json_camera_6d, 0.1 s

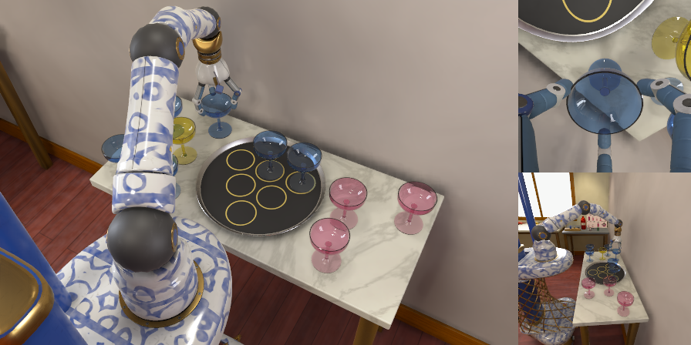R -119 -196 1373, 4 65 76, -97 -16 19, 82, tips 0 -49 147, 43 25 146, -42 24 147. Base. Camera 1011, -3 -66 -75
{"arm": {"position": [-0.119, -0.196, 1.373], "rotation": [-0.242, 0.741, -0.626, -0.969, -0.157, 0.189], "gripper": 0.082, "thumb": [0.000, -0.049, 0.147], "index": [0.043, 0.025, 0.146], "middle": [-0.042, 0.024, 0.147]}, "base": [0.000, 0.000, 0.000]}

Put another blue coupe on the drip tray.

{"arm": {"position": [-0.118, -0.202, 1.363], "rotation": [-0.272, 0.736, -0.621, -0.962, -0.180, 0.208], "gripper": 0.067, "thumb": [0.000, -0.038, 0.146], "index": [0.028, 0.016, 0.145], "middle": [-0.028, 0.016, 0.145]}, "base": [0.000, 0.000, 0.000]}
